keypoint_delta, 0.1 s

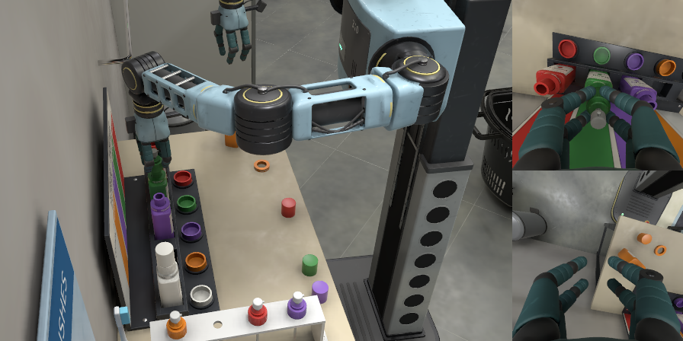R -58 789 1358, 0 100 0, 44 0 -90, 28, tips 19 -22 131, 19 22 131, -19 22 131, -19 -22 131. L -214 835 984, -2 100 0, 36 0 -93, 4, tips 19 10 129, 19 -10 130, -19 -12 130, -19 12 130. Base. Camera 1789, 0 66 75, 100 0 0

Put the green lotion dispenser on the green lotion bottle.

R500500500i500500500m500500500r500499500 L500505500498499504501500496t500493498i500513494m500514494r500485494 B500500500
